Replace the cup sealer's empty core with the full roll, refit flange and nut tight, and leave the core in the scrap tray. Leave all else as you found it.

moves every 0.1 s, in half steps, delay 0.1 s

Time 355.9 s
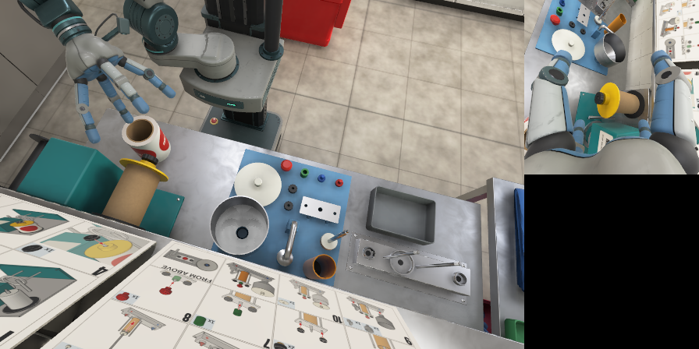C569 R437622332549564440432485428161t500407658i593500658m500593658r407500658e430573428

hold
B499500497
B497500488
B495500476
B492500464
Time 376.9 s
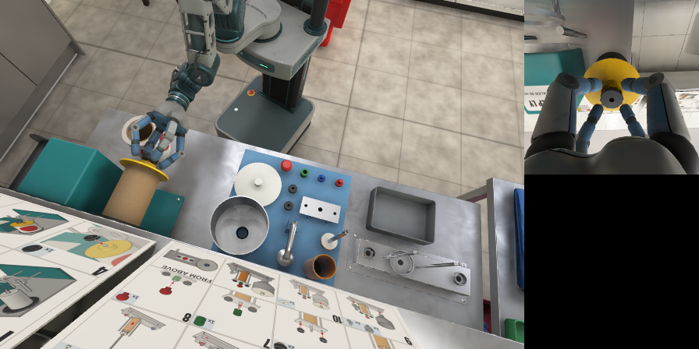C569 R436653320473499404566427482051t500465657i535500657m500535657r465500657e470588396

R501500501471498393500
R501500504471498393500
R504502502471498393500
R503502500471498393500
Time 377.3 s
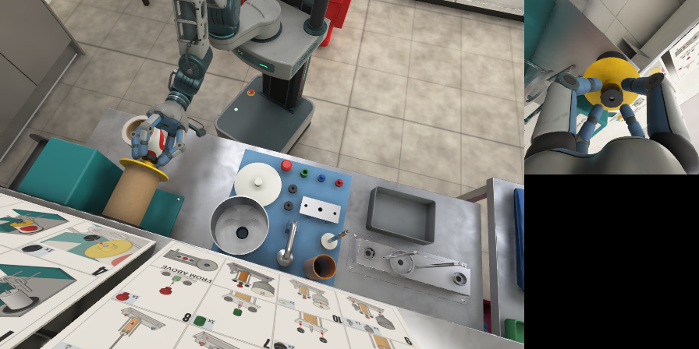C569 R436653320472499404483402505051t500465657i535500657m500535657r465500658e466586402

R500500500471498393500
R503500500471498393500
R501500501472498394500
R501500501472498394500
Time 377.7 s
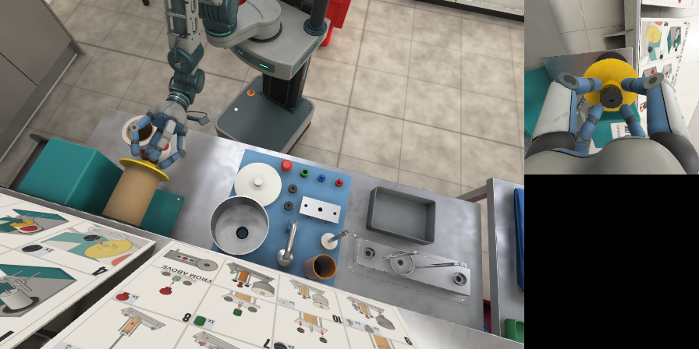C569 R436653320472500404425437522051t500465657i535500657m500535657r465500658e461586406

R499500501471498393500
R500500500469498392500e479510504
R500500497471498393500
R501500499469500394500
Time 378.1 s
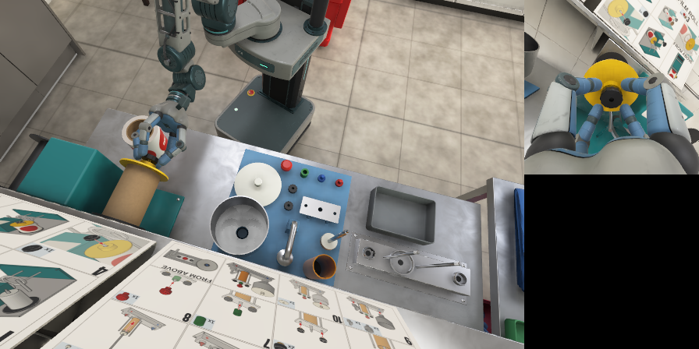C569 R436653320472500404407524527051t500465657i535500657m500535657r465500658e457587408

R499500501471500393500
R500502500471500393500
R500500500469500394500
R501500499469500394500
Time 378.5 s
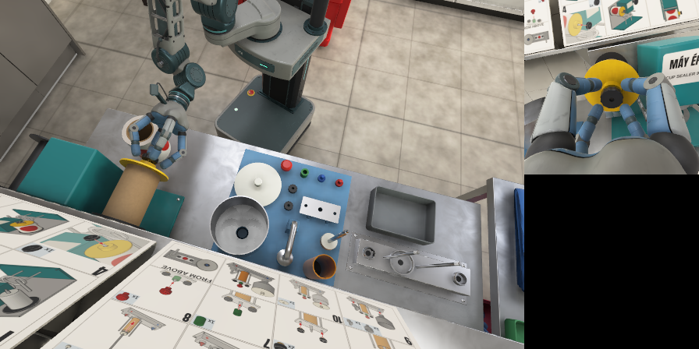C569 R437653320472501404454587514051t500465657i535500657m500535657r465500658e452589407

R499498499469498394500
R499498499471498396500
R497500500480500429500
R501500499491500470500
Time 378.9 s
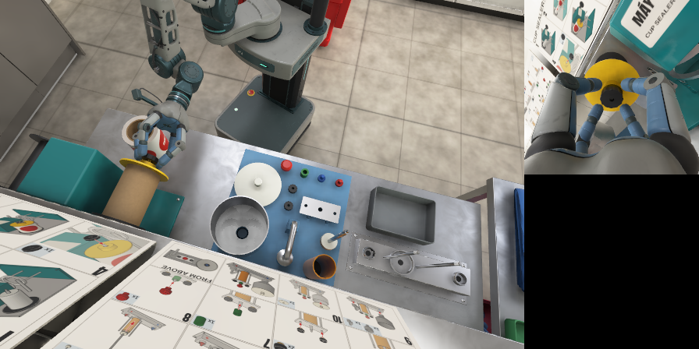C569 R437653320473501404529595493051t500465657i535500657m500535657r465500658e447594404

hold
R500498500499500501500
hold
hold
